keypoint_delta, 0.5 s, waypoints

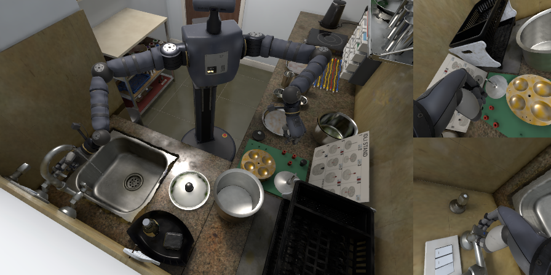R -612 782 382, -41 0 -91, -71 63 32, 15, tips 14 30 124, 23 58 125, 7 62 126, -10 43 56, -22 42 51. L 382 784 546, 0 100 -1, -34 0 94, 0, tips 21 -44 80, 17 -47 124, 6 -44 75, -10 -40 66, -22 -39 60. Base. Camera 1028, 1 81 59, 100 -1 0

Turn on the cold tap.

R498502501486504507517495493t503520493i498492497m499488495r500500500l500500500 L500500500t500500500i500499501m500500499r500500500l500500500 B500500500
